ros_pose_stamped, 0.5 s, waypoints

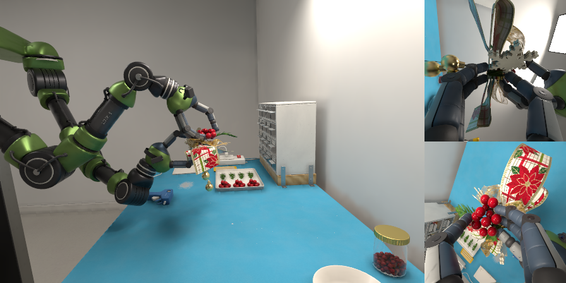R 763 -130 273, 47 -5 -88, -73 -59 -36, 40, tips 0 -48 145, 12 7 145, -12 10 147. L 740 -113 240, 96 13 25, -27 8 96, 27, tips 0 25 145, 12 -19 146, -12 -19 146. Camera 808 -790 364, -3 99 -17, 100 2 -6
right_pose: {position: {x: 0.7626, y: -0.1303, z: 0.2731}, orientation: {x: -0.860, y: 0.446, z: -0.229, w: 0.090}}
right_gripper: {position: 0.0399}
right_thumb: {thumb_x: 0.0000, thumb_y: -0.0484, thumb_z: 0.1448}
right_index: {index_x: 0.0115, index_y: 0.0070, index_z: 0.1453}
right_middle: {middle_x: -0.0115, middle_y: 0.0103, middle_z: 0.1472}
left_pose: {position: {x: 0.7402, y: -0.1126, z: 0.2401}, orientation: {x: 0.373, y: 0.483, z: 0.567, w: 0.554}}
left_gripper: {position: 0.0274}
left_thumb: {thumb_x: 0.0000, thumb_y: 0.0251, thumb_z: 0.1448}
left_index: {index_x: 0.0115, index_y: -0.0194, index_z: 0.1465}
left_middle: {middle_x: -0.0115, middle_y: -0.0193, middle_z: 0.1465}

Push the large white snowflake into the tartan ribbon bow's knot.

right_pose: {position: {x: 0.7622, y: -0.1303, z: 0.2725}, orientation: {x: -0.861, y: 0.445, z: -0.229, w: 0.089}}
right_gripper: {position: 0.0253}
right_thumb: {thumb_x: 0.0000, thumb_y: -0.0341, thumb_z: 0.1442}
right_index: {index_x: 0.0115, index_y: 0.0026, index_z: 0.1435}
right_middle: {middle_x: -0.0115, middle_y: 0.0001, middle_z: 0.1432}
left_pose: {position: {x: 0.7410, y: -0.1117, z: 0.2408}, orientation: {x: 0.373, y: 0.483, z: 0.567, w: 0.553}}
left_gripper: {position: 0.0102}
left_thumb: {thumb_x: 0.0000, thumb_y: 0.0116, thumb_z: 0.1400}
left_index: {index_x: 0.0115, index_y: -0.0075, index_z: 0.1425}
left_middle: {middle_x: -0.0115, middle_y: -0.0073, middle_z: 0.1425}
